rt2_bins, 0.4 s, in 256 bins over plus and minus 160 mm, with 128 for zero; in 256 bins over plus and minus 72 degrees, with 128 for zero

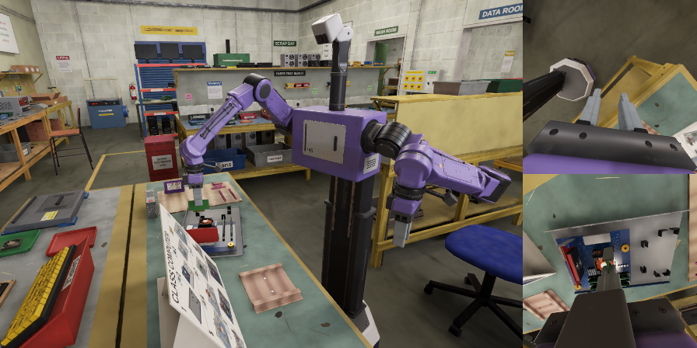R 573 -221 138, -1 0 -100, -53 -85 1, 1. L 329 420 175, 0 0 -100, 99 17 0, 33. Base. Camera 1037 675 599, -62 -71 -34, -75 66 -2

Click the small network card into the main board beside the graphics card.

0 178 187 120 127 128 124 254 128 128 128 128 128 128 166 128 128 128
